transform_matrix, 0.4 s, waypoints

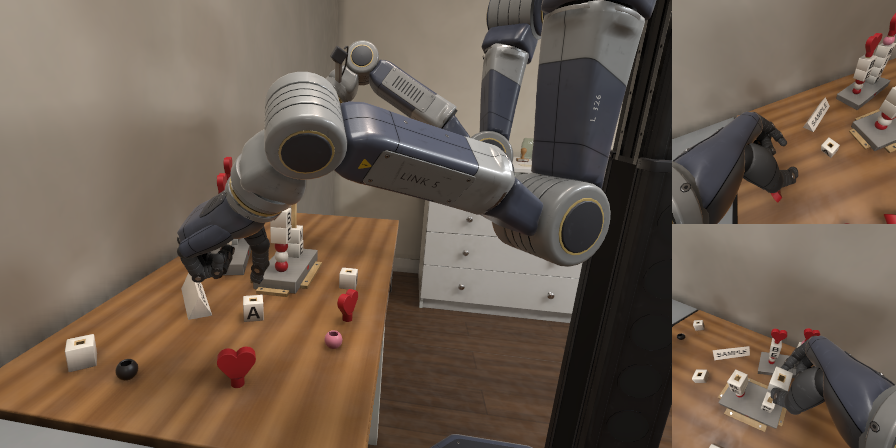R 492 -41 219, 0 39 -92, 100 1 0, 15, tips 15 25 124, 15 65 125, 7 45 63, -10 42 56, -22 42 51. L 469 284 122, 0 -41 -91, -100 -1 0, 23, tips 15 -21 124, 15 -73 125, 6 -44 74, -10 -40 66, -21 -39 60. Base. Camera 262 718 321, 18 -94 -28, -98 -19 2
right matrix: -0.012 1.000 -0.001 0.492 0.922 0.012 0.386 -0.041 0.386 0.004 -0.922 0.219; gripper: 0.015; thumb: 0.015 0.025 0.124; index: 0.015 0.065 0.125; middle: 0.007 0.045 0.063; ring: -0.010 0.042 0.056; little: -0.022 0.042 0.051
left matrix: 0.005 -1.000 0.002 0.469 -0.913 -0.005 -0.407 0.284 0.407 0.000 -0.913 0.122; gripper: 0.023; thumb: 0.015 -0.021 0.124; index: 0.015 -0.073 0.125; middle: 0.006 -0.044 0.074; ring: -0.010 -0.040 0.066; little: -0.021 -0.039 0.060
base: 0.000 0.000 0.000

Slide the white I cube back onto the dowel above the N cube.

right matrix: -0.013 1.000 -0.018 0.493 0.916 0.019 0.401 -0.041 0.401 -0.011 -0.916 0.169; gripper: 0.000; thumb: 0.016 0.039 0.121; index: 0.017 0.052 0.122; ring: -0.010 0.041 0.057; little: -0.022 0.042 0.050
left matrix: 0.005 -1.000 0.002 0.469 -0.914 -0.005 -0.406 0.284 0.406 0.000 -0.914 0.122; gripper: 0.022; thumb: 0.015 -0.021 0.125; ring: -0.010 -0.041 0.066
